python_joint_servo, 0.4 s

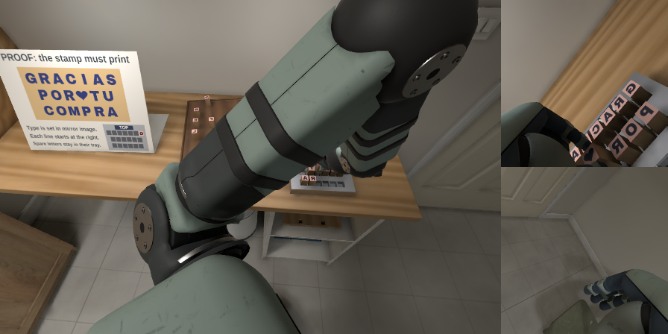R joints 170 65 38 136 82 1 -10, 398 -341 202, 0 0 -100, 94 -35 0, 81, tips 13 -10 103, 18 89 104, 3 90 105, -11 90 102. L joints 143 -11 6 125 31 0 62, 456 270 70, 1 4 -100, -57 -82 -4, 4, tips 13 -28 105, 13 -52 105, 6 -38 53, -8 -36 46. Torso joints 718. Base. Head 58 54. Camera 92 59 581, 31 50 -81, 85 -53 0
right.servo_j([2.961, 1.141, 0.667, 2.373, 1.426, 0.018, -0.183])
right.gripper.move(0.081)
right.move_thumb(0.013, -0.010, 0.103)
right.move_index(0.018, 0.089, 0.104)
right.move_middle(0.003, 0.090, 0.105)
right.move_ring(-0.011, 0.090, 0.102)
left.servo_j([2.490, -0.191, 0.099, 2.186, 0.537, 0.002, 1.091])
left.gripper.move(0.004)
left.move_thumb(0.013, -0.028, 0.105)
left.move_index(0.013, -0.052, 0.105)
left.move_middle(0.006, -0.038, 0.053)
left.move_ring(-0.008, -0.036, 0.046)
torso.move(0.718)
base.move(0.000, 0.000, 0.000)
head.move(1.013, 0.949)

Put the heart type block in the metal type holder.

right.servo_j([2.963, 1.141, 0.667, 2.373, 1.427, 0.016, -0.184])
left.servo_j([2.425, -0.149, 0.134, 2.170, 0.604, 0.049, 1.103])
left.gripper.move(0.000)
left.move_thumb(0.014, -0.043, 0.099)
left.move_index(0.015, -0.038, 0.100)
left.move_ring(-0.008, -0.036, 0.047)
head.move(1.011, 0.949)
